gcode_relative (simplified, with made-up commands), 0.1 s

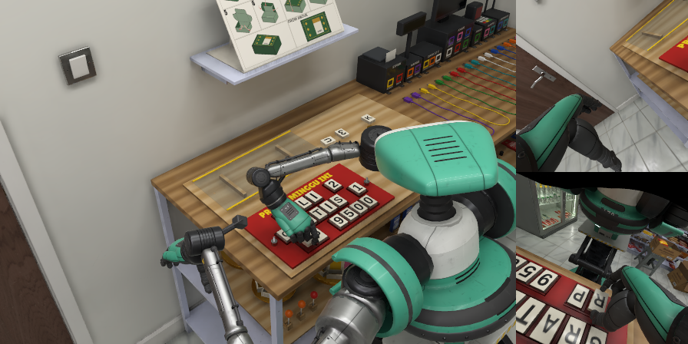R 391 77 896, -1 -29 -96, -100 0 1, 25, tips 15 19 124, 15 73 125, 7 45 63, -10 43 56, -22 41 51. L 419 414 981, -1 0 -100, -100 0 1, 96, tips 15 12 123, 21 -106 124, 4 -106 125, -13 -107 122, -28 -104 102. Base. Camera -317 776 1898, 62 -48 -62, -64 -77 -5

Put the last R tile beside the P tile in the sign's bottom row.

T1 G91 G1 X-0.8 Y0.1 Z-5.2 A0.0 B0.0 C0.0 S9.3
